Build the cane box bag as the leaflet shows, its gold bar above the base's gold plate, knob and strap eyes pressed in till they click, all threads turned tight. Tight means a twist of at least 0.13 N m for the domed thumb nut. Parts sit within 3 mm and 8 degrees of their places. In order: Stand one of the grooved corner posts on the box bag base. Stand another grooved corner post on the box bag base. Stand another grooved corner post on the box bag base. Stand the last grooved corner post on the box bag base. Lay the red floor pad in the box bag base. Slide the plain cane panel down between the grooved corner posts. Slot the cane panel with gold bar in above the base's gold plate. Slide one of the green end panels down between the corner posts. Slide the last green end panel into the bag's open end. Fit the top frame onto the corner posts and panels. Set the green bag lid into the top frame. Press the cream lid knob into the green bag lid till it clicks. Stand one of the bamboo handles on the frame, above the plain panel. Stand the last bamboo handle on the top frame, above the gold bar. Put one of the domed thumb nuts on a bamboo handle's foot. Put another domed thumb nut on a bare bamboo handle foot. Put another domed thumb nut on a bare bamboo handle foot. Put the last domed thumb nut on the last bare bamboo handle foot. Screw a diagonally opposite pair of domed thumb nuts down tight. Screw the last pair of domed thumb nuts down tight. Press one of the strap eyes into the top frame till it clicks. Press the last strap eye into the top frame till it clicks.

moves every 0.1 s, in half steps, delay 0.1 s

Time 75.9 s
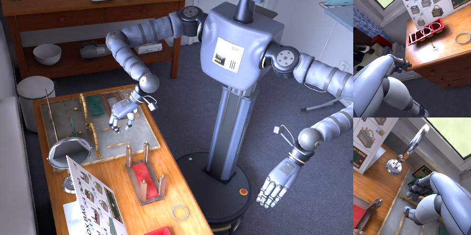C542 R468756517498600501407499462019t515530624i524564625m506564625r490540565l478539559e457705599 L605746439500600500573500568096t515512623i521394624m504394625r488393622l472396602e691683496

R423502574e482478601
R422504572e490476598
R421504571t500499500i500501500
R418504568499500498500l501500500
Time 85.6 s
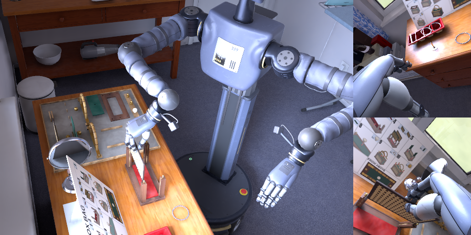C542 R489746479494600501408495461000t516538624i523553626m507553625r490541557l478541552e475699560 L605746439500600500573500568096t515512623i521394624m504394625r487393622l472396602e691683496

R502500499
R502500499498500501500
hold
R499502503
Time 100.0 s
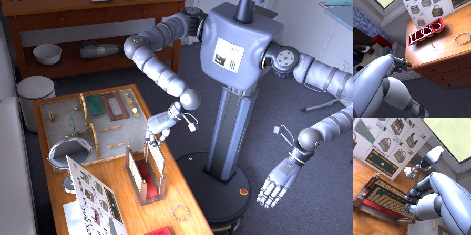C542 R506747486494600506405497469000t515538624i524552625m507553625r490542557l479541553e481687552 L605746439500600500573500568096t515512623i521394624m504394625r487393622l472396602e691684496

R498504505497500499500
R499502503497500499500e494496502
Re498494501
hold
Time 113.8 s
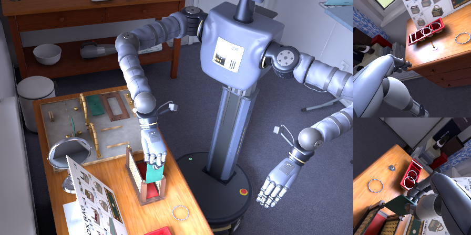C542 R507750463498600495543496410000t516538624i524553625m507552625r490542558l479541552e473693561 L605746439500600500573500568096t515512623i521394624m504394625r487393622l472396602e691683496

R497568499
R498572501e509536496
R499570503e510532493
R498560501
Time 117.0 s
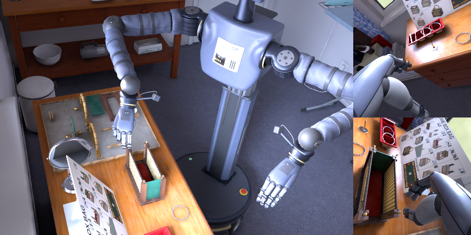C542 R475759502498600496481495402022t515528624i524565625m507565626r490540566l478539559e454692602 L605746439500600500573500568096t515512623i521394624m504394625r487393622l472396602e691683496

R420496571501554497500e492498569
R419498570504554498500e497500558
R415498565504554498500e499498553
R411502562502552499500e501498543
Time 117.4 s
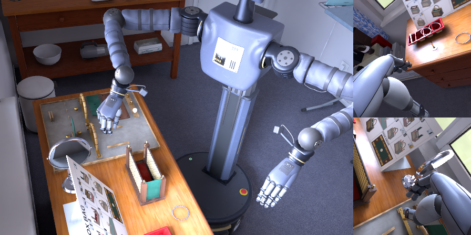C542 R457758517499600497443497418022t515528624i524565625m507565626r490540566l478539559e453692616 L605746439500600500573500568096t515512623i521394624m504394625r487393622l472396602e691683496

R410504560502550499500
R409506556504548498500
R407508553504544498500
R404512545502540499500
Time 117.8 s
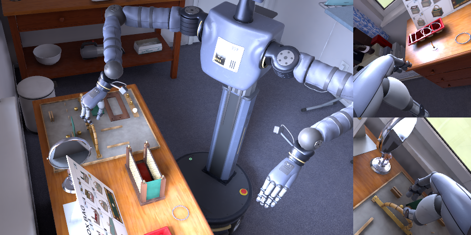C542 R437759530500600499418499443022t515528624i524565625m507565626r490540566l478539559e454692623 L605746439500600500573500568096t515512623i521394624m504394625r487393622l472396602e691683496

R401518538502536499500e500500500
R416528527502528499500
R441536514500514500500
R466532508501504502500
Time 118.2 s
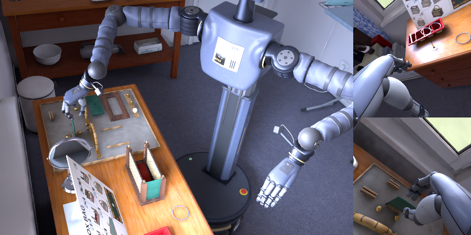C542 R419765536501600500408501461022t515528624i524565625m507565626r490540566l478539559e454693623 L605746439500600500573500568096t515512623i521394624m504394625r487393622l472396602e691683496

R486514502501502502500
hold
hold
hold
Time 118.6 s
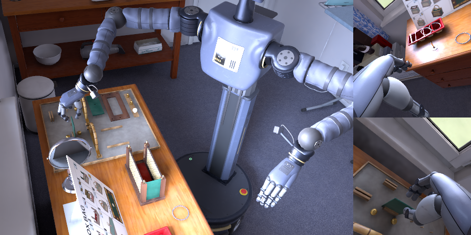C542 R417767536500600500407500462022t515528624i524565625m507565626r490540566l478539559e454694622 L605746439500600500573500568096t515512623i521394624m504394625r487393622l472396602e691683496

hold
R498514501
R498530501
R500534500
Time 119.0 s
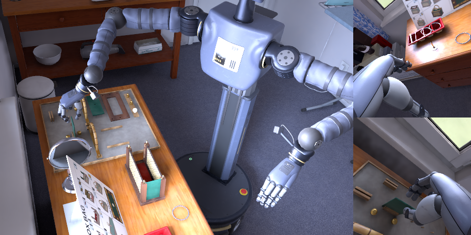C542 R417770537500600500407500462022t515528624i524565625m507565626r490540566l478539559e454695622 L605746439500600500573500568096t515512623i521394624m504394625r487393622l472396602e691683496

R498528501
R498516501
hold
hold
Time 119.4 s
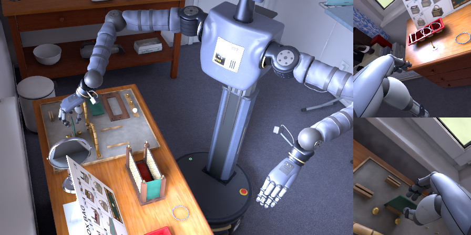C542 R417774536500600500407500462022t515528624i524565625m507565626r490540566l478539559e454697621 L605746439500600500573500568096t515512623i521394624m504394625r487393622l472396602e691683496

Rt500504500i500496500m500495500
Rt500505500i500495500m500494500
Ri500495500m500494500
Rt500504500i500495500m500494500
Rt500504500i500495500m500494500
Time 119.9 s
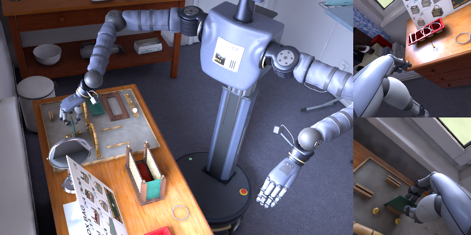C542 R417774536500600500407500462010t515533624i524559625m507558626r490540566l478539559e454697621 L605746439500600500573500568096t515512623i521394624m504394625r487393622l472396602e691683496

Rt500504500i500495500m500494499
Rt500504500i499494500m500495499
Rt500504500i499495500
Rt500502499i499499499m499499499
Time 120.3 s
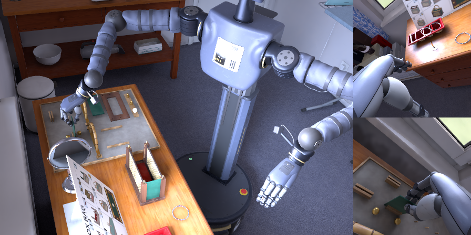C542 R417774536500600500407500462001t515537625i524553626m507553626r490540566l478539559e454697621 L605746439500600500573500568096t515512623i521394624m504394625r487393622l472396602e691683496

Rt501507497i499498498m499497498r500500498l501500498
Rr500500497
Ri500497499m500496499r500500497l501500497
Rr500500497
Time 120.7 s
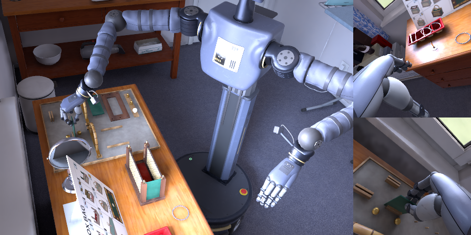C542 R417774536500600500407500462000t515538624i524553625m506553625r490540563l479539557e454697621 L605746439500600500573500568096t515512623i521394624m504394625r487393622l472396602e691683496

Rr500500497l500500498
Rt500506498r500500497l500500498
hold
R500498500r500501498l500501498
R500494500
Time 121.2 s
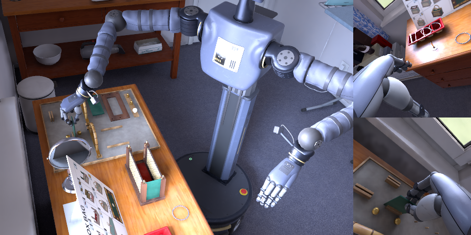C542 R417774536500600500407500462000t515537624i524553625m507552625r490540559l479540554e454697621 L605746439500600500573500568096t515512623i521394624m504394625r487393622l472396602e691683496

R500476500
R502454499500498500500i499498499m499496498r500501499l500501499
R513430494500492500500e498468516
R527416491500484500500
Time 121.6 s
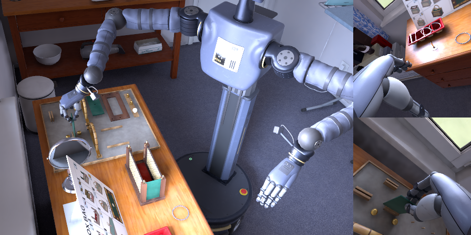C542 R418765536500600500408500460000t515538624i523553625m506552625r490542558l478541553e454693623 L605746439500600500573500568096t515512623i521394624m504394625r487393622l472396602e691683496

R548416480499470503500
R568428471499456503500
R583442465501448502500
R588454462501442502500
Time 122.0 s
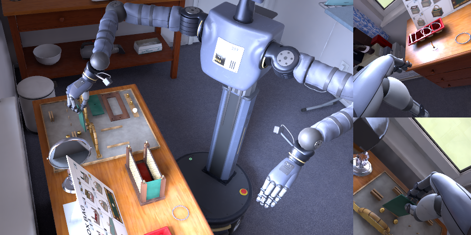C542 R431749530498600499424498435000t515538624i523553625m506552625r490542558l478541553e454688627 L605746439500600500573500568096t515512623i521394624m504394625r487393622l472396602e691684496

R589462460502438504500
R589468460500438504500e497486488
R589474460501438502500e498484481 Le498494501
R588478462502438504500e498488475
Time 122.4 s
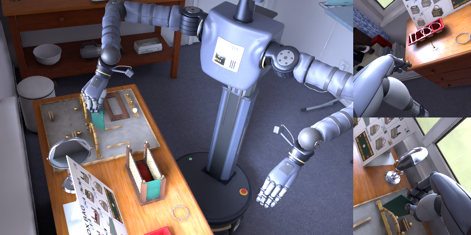C542 R451741521495600499462497407000t515538624i523553625m506552625r490542558l478541553e454686625 L605746439500600500573500568096t515512623i521394624m504394625r487393622l472396602e690683496

R592482461502438504500e498490464
R593484458502440504500
R597488457502442504500
R597492458503444503500
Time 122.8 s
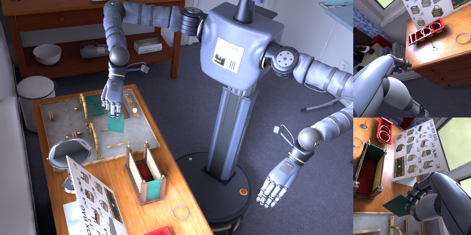C542 R471738512492600497507498400000t515538624i523553625m506552625r490542558l478541553e453684615 L605746439500600500573500568096t515512623i521394624m504394625r487393622l472396602e691683496

R594502460503450503500
R586512463502460504500e506498437
R563524473501476502500
R535528485500490500500
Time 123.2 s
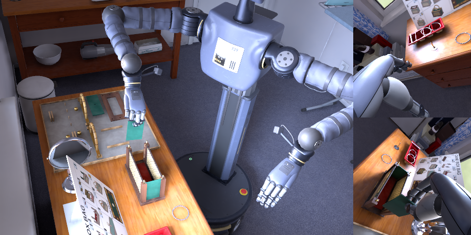C542 R489740504490599497536500407000t515538624i523553625m506552625r490542558l478541553e454684601 L605746439500600500573500568096t515512623i521394624m504394625r487393622l472396602e691684496

R513520494
hold
hold
hold
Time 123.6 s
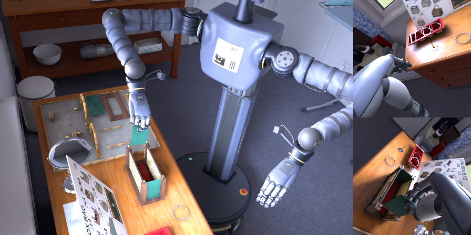C542 R491743503491600497537500407000t515538624i523553625m506552625r490542558l478541553e454685600 L605746439500600500573500568096t515512623i521394624m504394625r487393622l472396602e691683496

R501502508496494500500
R500506515489490500500t499506499m500496498r499501499
R497506514489490500500
R498504510494494501500
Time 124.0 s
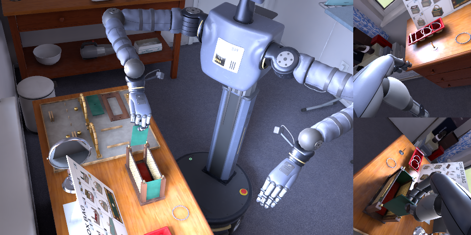C542 R491744505491599490542495410000t515538624i523553625m506552625r490542557l478541552e454687604 L605746439500600500573500568096t515512623i521394624m504394625r487393622l472396602e691684496

R500504504497496499500
hold
R500504500500500500500
R501504502
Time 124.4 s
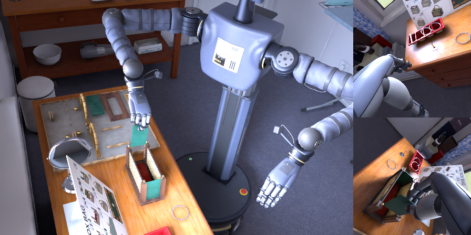C542 R491745506491599489544494410000t515538624i523553625m506552625r489542557l478541552e453688605 L605746439500600500573500568096t515512623i521394624m504394625r487393622l472396602e691683496

R501506502
R500506500
R500506500
R500504500
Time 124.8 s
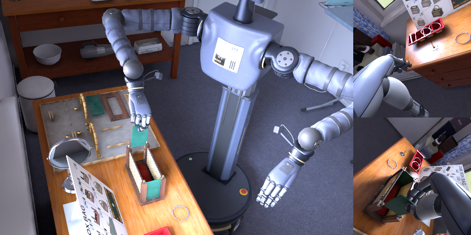C542 R491745506491599489544494410000t514538624i523553625m506552625r489542557l478541552e453688605 L605746439500600500573500568096t515512623i521394624m504394625r487393622l472396602e691683496

Ri500499500
hold
hold
R502500499501500502500
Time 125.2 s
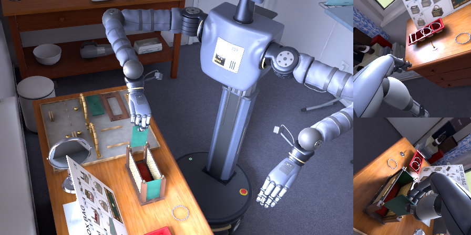C542 R491745506491599489544494410000t514538624i524554625m506552625r489542557l478541552e453688605 L605746439500600500573500568096t515512623i521394624m504394625r487393622l472396602e691683496

R504496498503500503500
R503492497
R501490497503500501500
R500492500503502501500
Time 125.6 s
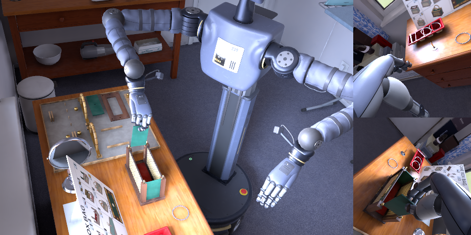C542 R491744505490599491544496410000t514538624i524554625m506552625r489542557l478541552e454687604 L605746439500600500573500568096t515512623i521394624m504394625r487393622l472396602e691684496

R499496503
R497500503
R496502502
hold
